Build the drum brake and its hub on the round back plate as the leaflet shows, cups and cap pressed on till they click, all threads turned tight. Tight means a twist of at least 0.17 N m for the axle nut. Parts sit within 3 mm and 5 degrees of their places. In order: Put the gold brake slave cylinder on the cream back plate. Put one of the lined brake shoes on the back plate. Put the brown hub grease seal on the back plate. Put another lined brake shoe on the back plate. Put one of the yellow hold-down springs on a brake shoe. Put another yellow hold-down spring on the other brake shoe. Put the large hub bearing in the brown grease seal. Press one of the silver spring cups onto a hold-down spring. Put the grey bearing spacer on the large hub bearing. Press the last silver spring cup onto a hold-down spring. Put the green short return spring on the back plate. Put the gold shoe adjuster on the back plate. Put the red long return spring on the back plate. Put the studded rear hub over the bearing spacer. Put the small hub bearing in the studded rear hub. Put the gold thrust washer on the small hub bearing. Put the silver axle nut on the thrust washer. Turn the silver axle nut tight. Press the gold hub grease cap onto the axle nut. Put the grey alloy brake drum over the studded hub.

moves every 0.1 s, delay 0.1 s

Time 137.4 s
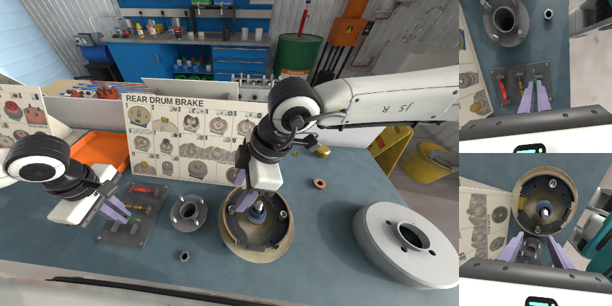C547 R508587298477597500502500400064e596513284 L427609291500600501490501401008e365533249 E506547

R548491517500489497500e527501481 L548488508
R549497518500489496500 L550490506
R549504519501489496500 L550492505
R549508520501489496500 L550494501
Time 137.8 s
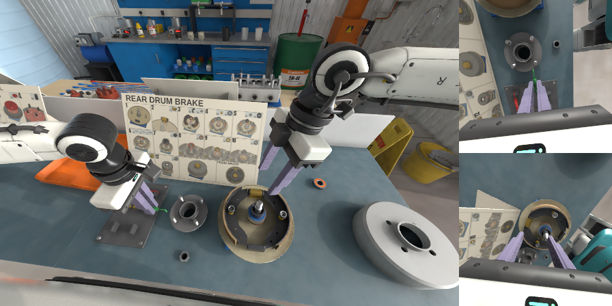C547 R528581306482598496519500402064e608512276 L448603295499600500490500400008e376527275 E506547

R549510519501489496500 L550494499
R548511519501489496500 L550494496e547493537
R548513519502489496500 L550494494e548491532
R547515519502490496500 L549495491
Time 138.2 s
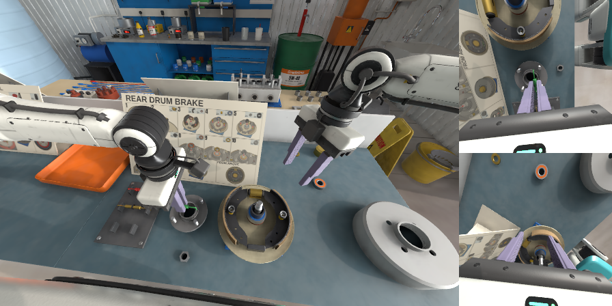C547 R549585314487599495535500407064e616517269 L470600294499600500490500400008e396524294 E506547

R546518518502490496500 L549495488
R545519519502489496500e507506493 L548495486
R544523518502489496500 L547497484
R542526517502489497500 L547499482
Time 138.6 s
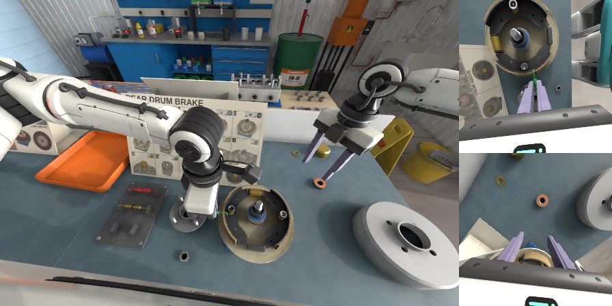C547 R570593322493600496550500414064e620521266 L492598289499600500490500400008e419522304 E506547

R538533515502489497500 L546502479
R532537513503490497500 L543506478e549499502
R521536509503491497500 L535512481e542503499
R511532505502492497500 L525516486
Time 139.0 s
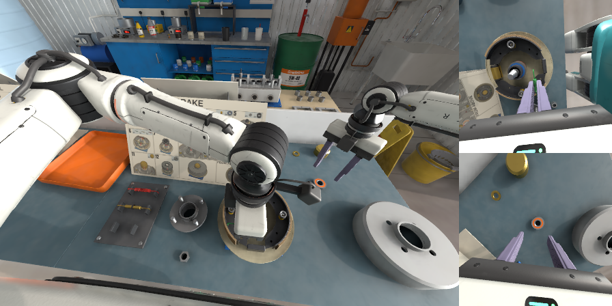C547 R586607329497600498564500423064e622527264 L512599280499600500490500400008e443522307 E506547

R504524503502495498500 L513515492
R501515501 L504512498
R500507500 L500508499
R500503500500500500500
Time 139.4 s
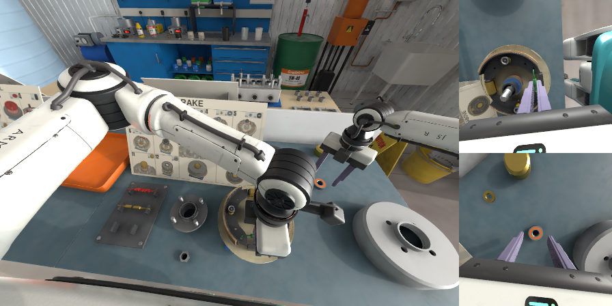C547 R590618330500600500569500428064e621531265 L519605277500600500490500400008e451525307 E506547

hold
hold
hold
L500501501
R500500500
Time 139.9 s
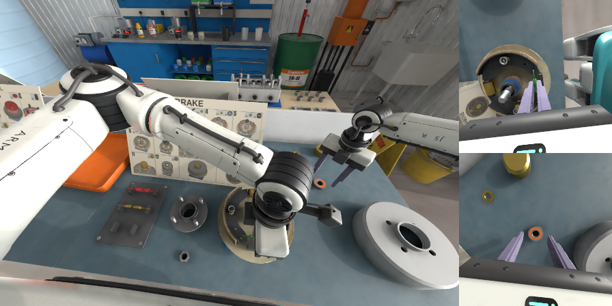C547 R590619330500600500570500428064e621532265 L519606276500600500490500400008e451526307 E506547

L500503500
L499505500
L499505500
L500505500
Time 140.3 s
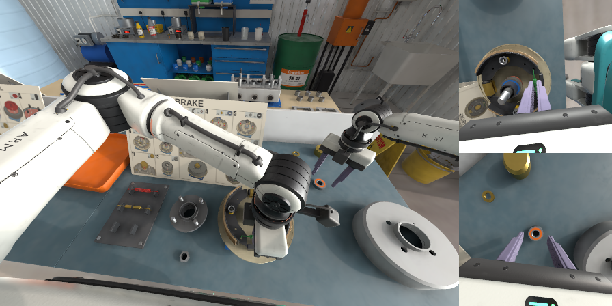C547 R590619330500600500570500428064e621532265 L518608277500600500490500400008e451527307 E506547

L500506500
L500506500
L500505500
L500505500
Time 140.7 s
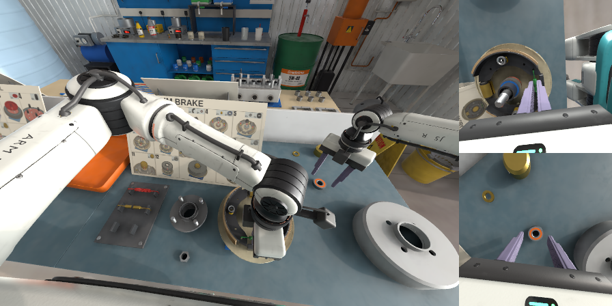C547 R590619330500600500569500428064e621532265 L518610277500600500490500400008e451528307 E506547

L500506500
L500508500
L500500500
hold
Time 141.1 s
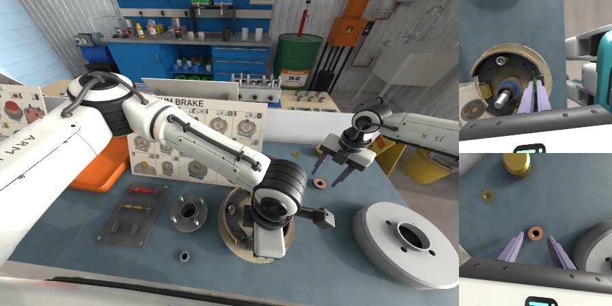C547 R590619331500600500569500428064e621532265 L519610277500600500490500400008e451529307 E506547

hold
hold
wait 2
L500500500500500500510
L500500500500499500505
